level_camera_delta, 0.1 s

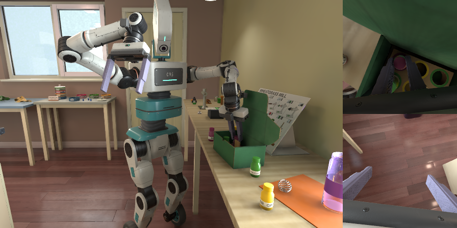R -169 75 683, -17 87 -45, -93 0 36, 128. L 323 343 944, 26 94 22, 66 0 -76, 26. Base. Camera 420, 0 23 97, 100 0 0

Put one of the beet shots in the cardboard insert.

R500500500 L500500500500500500513 B500500500
